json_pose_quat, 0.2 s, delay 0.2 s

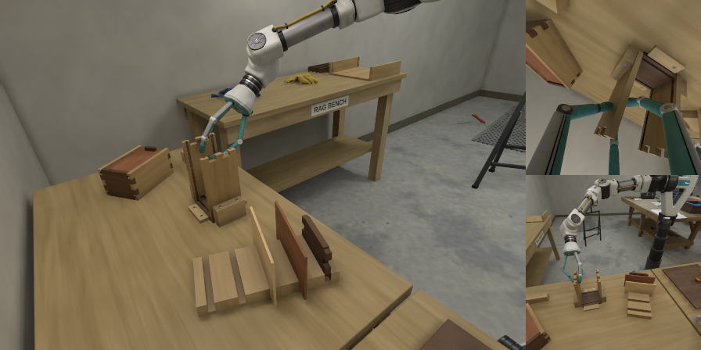R 594 -737 944, 74 14 -66, -17 99 2, 21, tips 0 -7 198, 18 13 200, -19 12 198. Base. Camera 773 -11 1266, -37 -79 -49, -89 46 -6
{"arm": {"position": [0.594, -0.737, 0.944], "rotation": [0.410, -0.075, 0.908, 0.042], "gripper": 0.021, "thumb": [0.000, -0.007, 0.198], "index": [0.018, 0.013, 0.200], "middle": [-0.019, 0.012, 0.198]}, "base": [0.000, 0.000, 0.000]}

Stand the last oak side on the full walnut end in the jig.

{"arm": {"position": [0.593, -0.737, 0.935], "gripper": 0.006, "thumb": [0.000, 0.013, 0.190], "index": [0.014, -0.001, 0.196], "middle": [-0.013, -0.002, 0.195]}}
